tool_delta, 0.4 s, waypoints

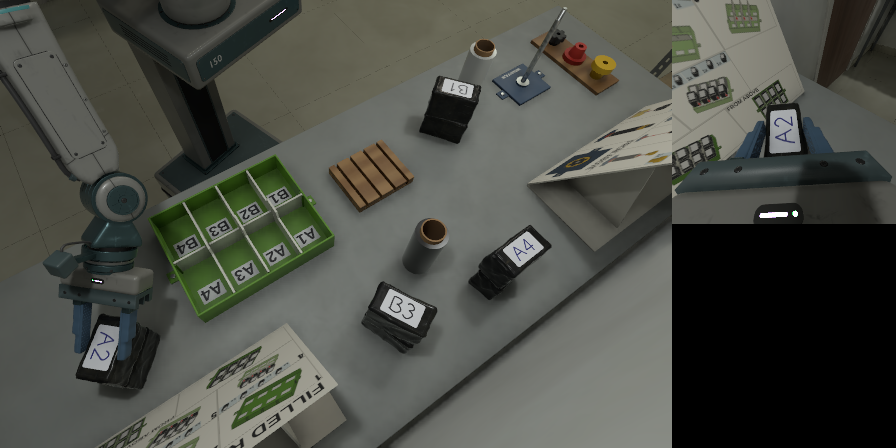R -326 613 101, -13 56 -82, -99 -1 15, 53. Camera 741, 2 89 45, 100 -3 0

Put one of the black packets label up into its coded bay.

R506475455510500493488
